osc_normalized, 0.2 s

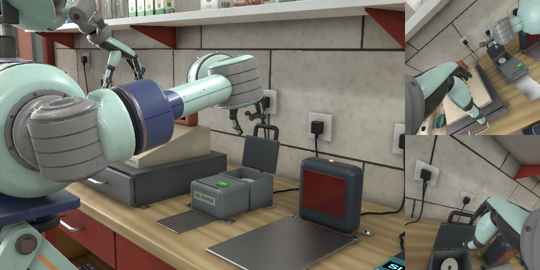R 717 37 228, 42 1 -91, 83 -42 37, 38, tips 15 10 124, 14 83 125, 6 43 74, -10 40 66. L 428 242 346, 0 0 -100, -100 0 0, 96, tips 15 12 123, 21 -106 124, 4 -106 125, -13 -107 122. Camera -199 -801 448, 64 74 -20, 75 -66 0

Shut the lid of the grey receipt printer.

[0.080, 0.002, 0.029, -0.035, 0.003, 0.063, 0.33, 0.005, 0.037, 0.000, 0.000, -0.036, 0.000, 0.000, 0.000, 0.000, 0.000, 0.000, 0.000, 0.000, 0.000, 0.000, 0.000, 0.000, 0.000, -1.00, 0.000, 0.000, 0.000, 0.000, 0.000, 0.000, 0.000, 0.000, 0.000, 0.000, 0.000, 0.000]
